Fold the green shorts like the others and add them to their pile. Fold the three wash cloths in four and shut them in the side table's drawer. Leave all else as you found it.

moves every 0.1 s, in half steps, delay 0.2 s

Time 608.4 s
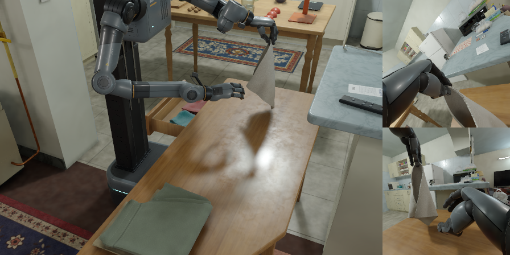C534 R548688594560554559580454462040t517519623i526575624m506575625r485575621e413662570 L588642623539592504409539488000t514461624i524448625m506447626r487453621e540633706

R514510496523508497500 L499494487500476500500e449556418
R513508499523508497500 L499498492501476502500e428570411
R512508497523510497500 L498504495501476502500e430550415
R512510497523510497500 L498500495500476500500e440526423
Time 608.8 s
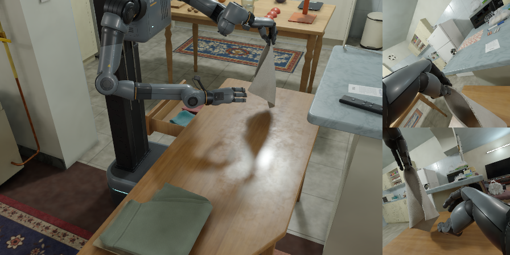C534 R552690593565540564576461447040t517519623i526575624m506575625r485575621e416666577 L587641620536592512413538470000t514460624i524448625m506447626r487453621e532642688

R513510499523508497500 L498502495500478500500e448512431
R513508499521508497500 L499502494500480500500e458500440
R511506500517506499500 L499502494500484500500e468494453
R507506501513504499500 L498500496502488499500e478492464
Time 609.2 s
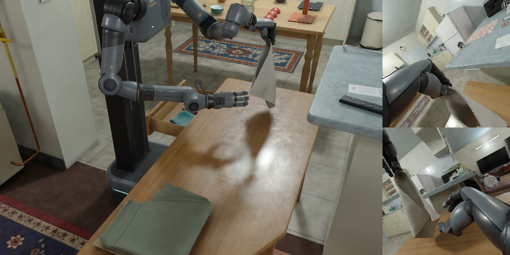C534 R554692592570527566571470437040t517519623i526575624m506575625r485575621e418668582 L586641619533593518419537455000t514460624i524448625m506447626r487453621e521645674

R503504503508504499500 L499500498502492499500
hold
hold
hold
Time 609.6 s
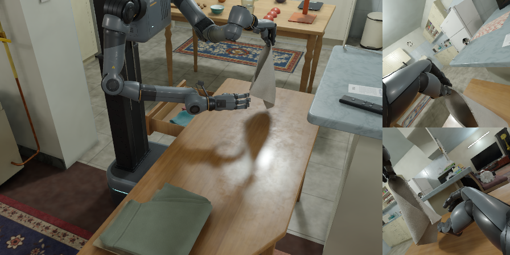C534 R555692592573521566569474432040t517519623i526575624m506575625r485575621e419669584 L586642617531593521422538450000t513460624i524448625m506447626r487453621e518644669

hold
hold
R501498502 L499500503
hold
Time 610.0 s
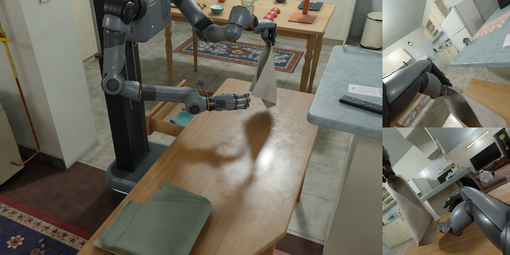C534 R555693592573521565569475432040t517519623i526575624m506575625r485575621e419669584 L586642618531593521422538450000t513460624i524448625m506447626r487453621e518644669

hold
hold
hold
hold
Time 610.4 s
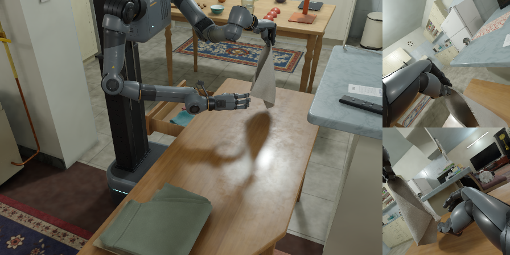C534 R555692592573521565569475432040t517519623i526575624m506575625r485575621e419669584 L586642618531593521422538450000t513460624i524448625m506447626r487453621e518644669

hold
hold
hold
hold
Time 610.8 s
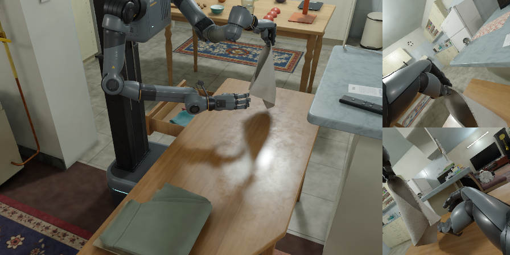C534 R555692592573521565569475432040t517519623i526575624m506575625r485575621e419669584 L586642618531593521422538450000t513460624i524448625m506447626r487453621e518644669

hold
hold
hold
hold
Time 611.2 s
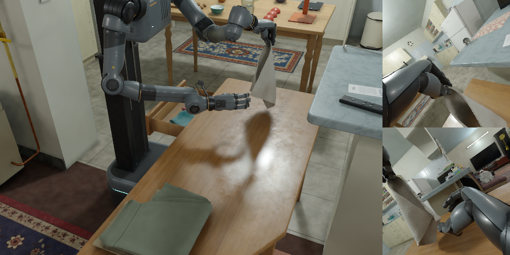C534 R555692592573521565569475432040t517519623i526575624m506575625r485575621e419669584 L586642618531593521422538450000t513460624i524448625m506447626r487453621e518644669

hold
hold
hold
hold
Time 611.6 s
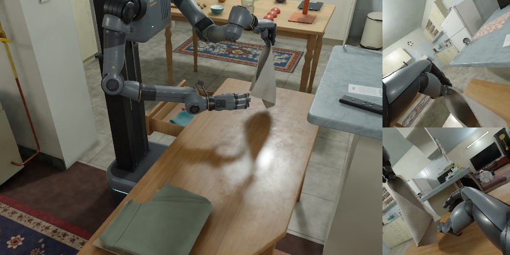C534 R555692592573521565569475432040t517519623i526575624m506575625r485575621e419669584 L586642618531593521422538450000t513460624i524448625m506447626r487453621e518644669

hold
hold
hold
hold
